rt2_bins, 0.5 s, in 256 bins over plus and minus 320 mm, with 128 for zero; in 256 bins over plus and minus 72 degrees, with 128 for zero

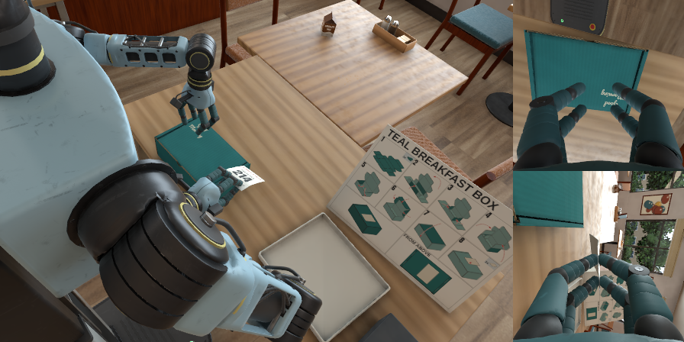R 364 -4 177, 93 13 -34, 33 5 94, 0, tips 18 -6 130, 19 6 130, -19 8 130, -19 -5 130. L 412 213 170, -9 -1 -100, -17 99 1, 35, tips 19 26 131, 19 -25 131, -19 -26 131, -19 26 131. Base. Camera 22 -367 899, 46 39 -80, 75 -65 11

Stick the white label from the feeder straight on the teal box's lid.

0 129 146 128 128 128 129 255 128 128 128 128 128 128 128 128 128 128 128 128 128 128 128 128 128 128 174 128 128 128 128 128 128 128 128 128 128 128 128 128 128 128
